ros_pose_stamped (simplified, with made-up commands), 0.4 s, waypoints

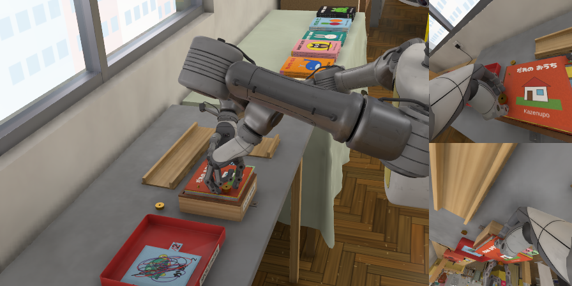R 624 -137 68, 0 100 2, -14 2 -99, 0, tips 18 44 132, 18 57 133, 7 48 68, -11 46 60. L 524 16 88, 0 0 -100, -82 -58 0, 33, tips 15 -26 134, 26 -75 135, 7 -75 135, -11 -43 71. Base. Camera 139 1069 816, 32 -82 -47, -94 -34 -5
right_pose: {position: {x: 0.6245, y: -0.1368, z: 0.0681}, orientation: {x: -0.698, y: 0.049, z: 0.048, w: 0.713}}
right_gripper: {position: 0.0000}
right_thumb: {thumb_x: 0.0177, thumb_y: 0.0443, thumb_z: 0.1317}
right_index: {index_x: 0.0184, index_y: 0.0568, index_z: 0.1327}
right_middle: {middle_x: 0.0069, middle_y: 0.0483, middle_z: 0.0679}
right_ring: {ring_x: -0.0107, ring_y: 0.0464, ring_z: 0.0601}
left_pose: {position: {x: 0.5242, y: 0.0156, z: 0.0884}, orientation: {x: 0.887, y: -0.461, z: 0.000, w: 0.002}}
left_gripper: {position: 0.0326}
left_thumb: {thumb_x: 0.0146, thumb_y: -0.0262, thumb_z: 0.1337}
left_index: {index_x: 0.0260, index_y: -0.0752, index_z: 0.1355}
left_middle: {middle_x: 0.0068, middle_y: -0.0747, middle_z: 0.1350}
left_ring: {ring_x: -0.0108, ring_y: -0.0434, ring_z: 0.0709}
base: {forward: 0.0000, left: 0.0000, turn_left: 0.000}

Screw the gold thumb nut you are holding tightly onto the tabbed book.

right_pose: {position: {x: 0.6245, y: -0.1366, z: 0.0681}, orientation: {x: -0.698, y: 0.050, z: 0.048, w: 0.712}}
right_thumb: {thumb_x: 0.0227, thumb_y: 0.0762, thumb_z: 0.1136}
right_index: {index_x: 0.0234, index_y: 0.0317, index_z: 0.1195}
right_middle: {middle_x: 0.0069, middle_y: 0.0478, middle_z: 0.0682}
right_ring: {ring_x: -0.0107, ring_y: 0.0456, ring_z: 0.0606}
left_pose: {position: {x: 0.5237, y: 0.0145, z: 0.0891}, orientation: {x: 1.000, y: 0.021, z: -0.002, w: -0.001}}
left_thumb: {thumb_x: 0.0144, thumb_y: -0.0262, thumb_z: 0.1337}
left_index: {index_x: 0.0253, index_y: -0.0759, index_z: 0.1348}
left_middle: {middle_x: 0.0068, middle_y: -0.0746, middle_z: 0.1350}
